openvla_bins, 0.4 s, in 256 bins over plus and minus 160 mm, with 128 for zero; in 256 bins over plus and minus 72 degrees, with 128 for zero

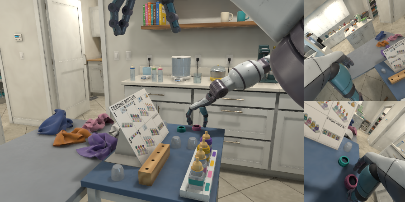R 276 135 1424, 2 97 25, -82 -13 56, 72, tips 21 11 153, 30 104 155, 6 105 155. L -13 -182 574, 2 97 25, 96 5 -28, 119, tips 22 14 152, 30 -130 154, 6 -130 154. Base. Camera 535, -2 -97 -25

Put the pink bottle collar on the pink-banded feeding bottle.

126 140 131 128 128 128 122 128 131 128 128 124 128 128 124 128 128 128 128 128 128 128 255 128 128 128 128 128 128 128 128 128 128 128 128
